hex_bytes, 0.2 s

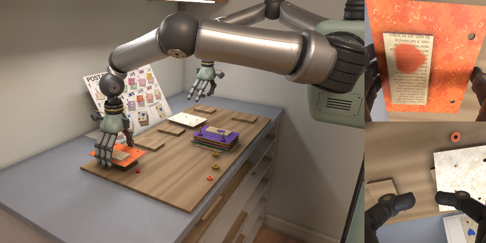R 118 381 1281, 0 100 0, -66 0 -75, 22, tips 0 -21 129, 23 102 129, 0 19 131, -23 103 129. L -213 448 836, 0 100 0, 49 0 87, 112, tips 0 66 145, 23 -63 147, 0 -63 147, -23 -62 147. Base. Camera 1373, 0 37 93, 100 -1 0

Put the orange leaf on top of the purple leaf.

80A7FD809800800800D2B8008008008008008008008008008008008008008008008008008003B8800800800800800800800800800800800800800800800
